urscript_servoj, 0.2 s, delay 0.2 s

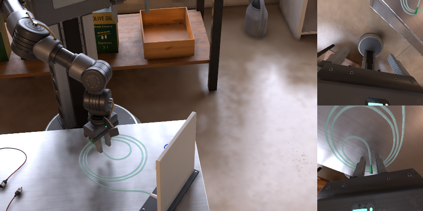R joints 92 6 -117 55 -69 17 120, 644 -154 48, 0 0 -100, 36 -93 0, 28. L joints 135 17 -101 125 -65 36 -158, 375 96 331, 0 0 -100, 0 -100 0, 110. Torso joints 717. Camera 1767 -518 1299, -65 33 -68, 47 88 -2
servoj([1.6061, 0.1100, -2.0378, 0.9547, -1.2062, 0.2934, 2.0969]) # right
rq_move(190) # right
servoj([2.3612, 0.2929, -1.7653, 2.1847, -1.1362, 0.6356, -2.7516]) # left
rq_move(0) # left
set_torso([0.717])

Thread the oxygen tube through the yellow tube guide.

servoj([1.5398, 0.0408, -2.0837, 0.7896, -1.1705, 0.3331, 2.0395]) # right
